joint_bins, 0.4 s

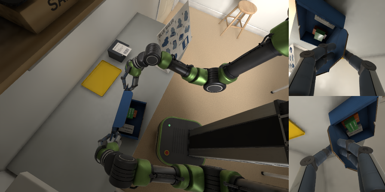R joints 2 4 107 10 -67 -138, 582 -136 965, 18 58 -80, -87 47 14, 5, tips 0 -11 147, 12 9 147, -12 12 148. L joints 1 8 103 14 -67 -144, 595 124 965, 11 -59 -80, 92 37 -14, 7, tips 0 14 145, 12 -10 147, -12 -11 147. Torso joints 696. Base. Camera 492 170 1617, -2 -39 -92, -98 -17 9

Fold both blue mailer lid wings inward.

111 110 143 82 133 206 0 128 145 118 128 116 122 128 114 122 114 109 146 85 136 201 0 128 118 124 128 135 125 128 136 125 128 128 128 128
